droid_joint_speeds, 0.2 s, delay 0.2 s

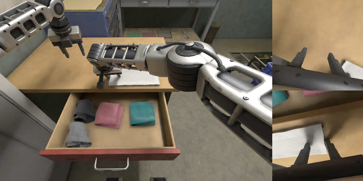R joints 83 -18 -106 43 65 -67 69, 577 113 820, 49 -7 -87, -2 100 -9, 45. L joints 81 34 -70 60 67 -88 -140, 624 286 915, 24 7 -97, 27 -96 0, 61. Torso joints 358. Base. Head 0 49. Camera 118 0 1228, 66 0 -75, 0 -100 0

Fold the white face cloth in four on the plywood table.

[-0.01, -0.04, -0.05, -0.05, -0.03, -0.10, -0.06, 0.77, 0.00, 0.00, 0.00, 0.00, 0.00, 0.00, 0.00, 0.45, 0.000, 0.000, 0.000, 0.00, 0.00, 0.00]
